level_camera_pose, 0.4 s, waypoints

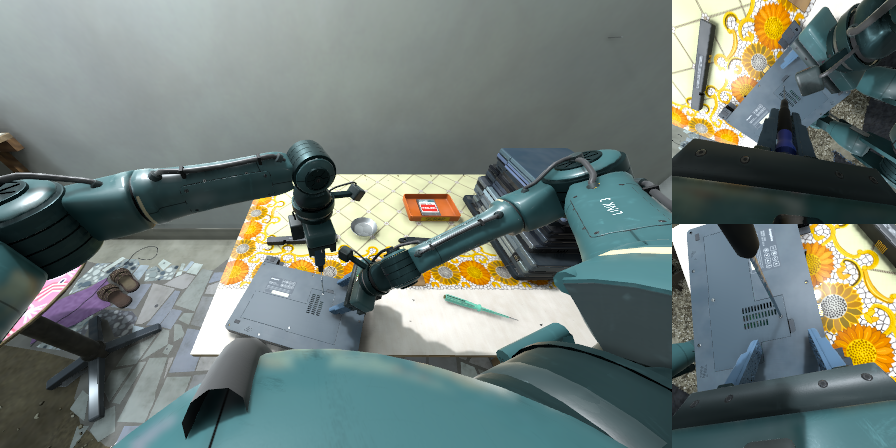R 7 534 279, -55 82 16, 26 -2 97, 66. L -37 382 291, 0 100 0, 28 0 -96, 17. Base. Head -20 45. Camera 574, 0 71 71, 100 0 0
R502634320445582516526498597066 L491596323500600500528500404017 B500500500 E500500

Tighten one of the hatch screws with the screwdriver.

L491597323500600500434500424000
